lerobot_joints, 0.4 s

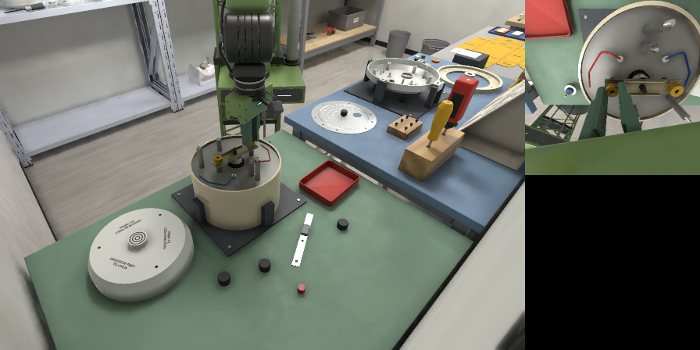R joints 1 28 115 0 37 -54, 734 -8 152, 0 0 -100, 80 -60 0, 18. Torso joints 568. Base. Camera 1347 -14 585, -75 4 -66, 5 100 0
{"j1.pos": 0.6, "j2.pos": 27.6, "j3.pos": 115.4, "j4.pos": -0.3, "j5.pos": 37.3, "j6.pos": -53.7, "grip.pos": 18, "t1.pos": 568.3, "forward.pos": 0.0, "left.pos": 0.0, "turn_left.pos": 0.0}

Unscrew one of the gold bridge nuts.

{"j1.pos": 0.6, "j2.pos": 27.5, "j3.pos": 115.4, "j4.pos": -0.1, "j5.pos": 37.2, "j6.pos": -91.8, "grip.pos": 9, "t1.pos": 568.3, "forward.pos": 0.0, "left.pos": 0.0, "turn_left.pos": 0.0}
